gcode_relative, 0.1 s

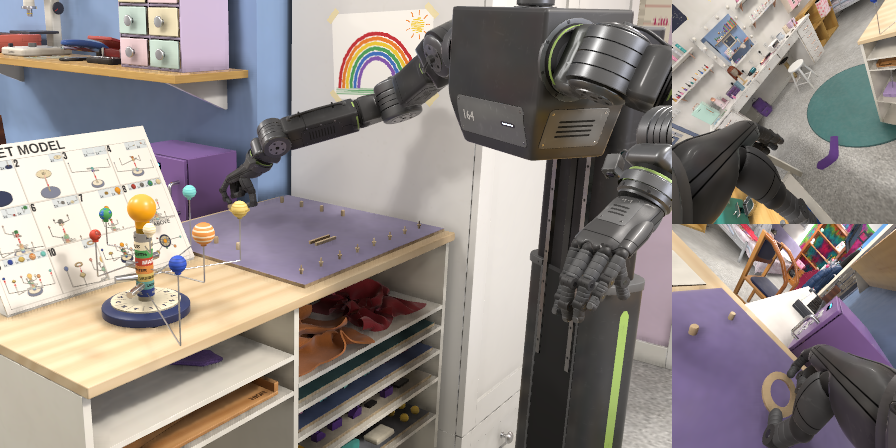R 372 -651 52, -1 -1 -100, 55 -84 0, 27, tips 13 12 91, 13 67 91, 5 37 54, -8 36 48, -18 35 44. L 286 470 217, 0 0 -100, -99 -17 0, 81, tips 13 10 103, 18 -89 104, 3 -90 105, -11 -90 102, -24 -88 86. Base. Camera 863 1104 525, -38 -89 -27, -92 38 2

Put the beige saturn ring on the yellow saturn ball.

T1 G91 G1 X6.2 Y17.7 Z3.9 A0.1 B0.1 C3.0 S11.9
